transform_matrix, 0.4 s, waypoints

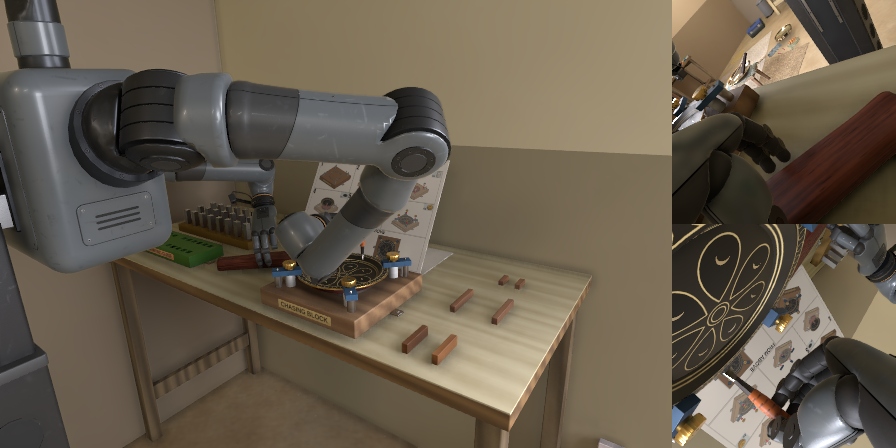R 571 -143 154, 90 -42 -13, 40 91 -14, 6, tips 17 37 123, 25 62 124, 6 58 124, -14 43 56. L 563 184 29, 6 -6 -100, 70 71 0, 71, tips 17 -3 123, 28 -90 125, 6 -91 125, -13 -40 67. Base. Camera -202 -710 469, 74 61 -29, 63 -78 -4
right matrix: -0.173 0.400 0.900 0.571 -0.079 0.905 -0.418 -0.143 -0.982 -0.143 -0.125 0.154; gripper: 0.006; thumb: 0.017 0.037 0.123; index: 0.025 0.062 0.124; middle: 0.006 0.058 0.124; ring: -0.014 0.043 0.056
left matrix: -0.711 0.701 0.059 0.563 0.698 0.713 -0.062 0.184 -0.085 -0.003 -0.996 0.029; gripper: 0.071; thumb: 0.017 -0.003 0.123; index: 0.028 -0.090 0.125; middle: 0.006 -0.091 0.125; ring: -0.013 -0.040 0.067
base: 0.000 0.000 0.000

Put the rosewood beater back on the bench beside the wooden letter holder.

right matrix: -0.172 0.400 0.900 0.570 -0.079 0.905 -0.418 -0.143 -0.982 -0.143 -0.124 0.155; gripper: 0.000; thumb: 0.021 0.072 0.104; index: 0.024 0.047 0.118; middle: 0.006 0.038 0.112; ring: -0.013 0.043 0.056
left matrix: -0.711 0.700 0.061 0.564 0.698 0.714 -0.060 0.185 -0.085 0.000 -0.996 0.017; thumb: 0.017 -0.002 0.123; index: 0.028 -0.091 0.125; ring: -0.013 -0.040 0.066
